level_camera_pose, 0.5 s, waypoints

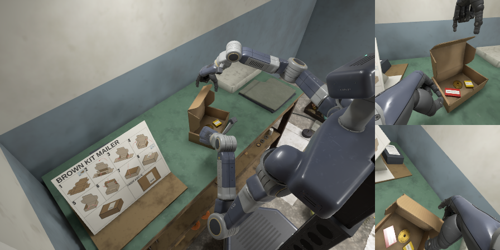R 88 716 908, 4 100 -2, -91 4 42, 58, tips 14 -3 124, 15 97 126, 6 44 74, -10 40 66, -22 39 60. L 114 854 708, 29 83 48, 82 5 -58, 0, tips 16 -37 122, 17 -52 123, 6 -43 73, -10 -40 65, -21 -39 58. Base. Camera 1840, -1 74 67, 100 1 0
R522679477504600498409504542058t500500500i500500500m500500500r500500500l500500500 L528713427529583548582505442000t500500500i500500500m500500500r500500500l500500500 B500500500

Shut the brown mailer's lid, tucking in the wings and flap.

R522679477504600498409504542059t501499500i501502500m500500505r500500501 L528713427529583548582505442005t499505502i498490503m500500502r500500501l500500501
